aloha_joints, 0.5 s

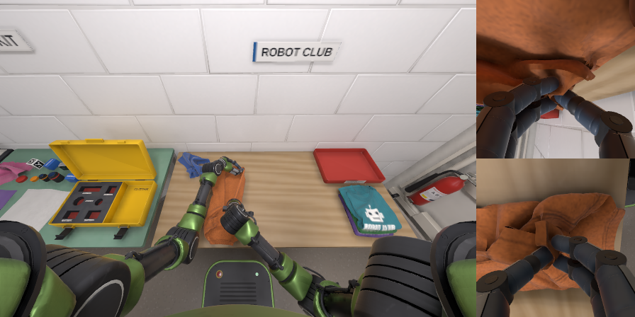R joints -50 -10 120 -28 -82 -126, 346 33 80, -1 11 -99, -100 8 2, 0, tips 0 -10 145, 12 4 146, -12 3 147. L joints -11 14 76 24 -36 -150, 650 -12 52, 16 -70 -69, 97 23 -1, 0, tips 0 7 145, 12 -5 146, -12 -5 147. Torso joints 657. Base. Head 0 52. Camera 108 0 856, 61 0 -79, 0 -100 0
[-0.197, 0.251, 1.321, 0.413, -0.624, -2.611, 0.00, 0.000, 0.007, 0.145, 0.012, -0.005, 0.146, -0.012, -0.005, 0.147, -0.875, -0.181, 2.098, -0.491, -1.423, -2.193, 0.00, 0.000, -0.010, 0.145, 0.012, 0.004, 0.146, -0.012, 0.003, 0.147, 0.657, 0.000, 0.000, 0.000, 0.001, 0.908]

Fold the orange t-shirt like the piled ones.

[-0.179, 0.251, 1.299, 0.443, -0.613, -2.623, 0.00, 0.000, -0.011, 0.136, 0.012, 0.008, 0.140, -0.012, 0.010, 0.140, -0.896, -0.170, 2.034, -0.501, -1.374, -2.159, 0.00, 0.000, 0.007, 0.137, 0.012, -0.008, 0.140, -0.012, -0.013, 0.139, 0.657, 0.000, 0.000, 0.000, 0.001, 0.909]
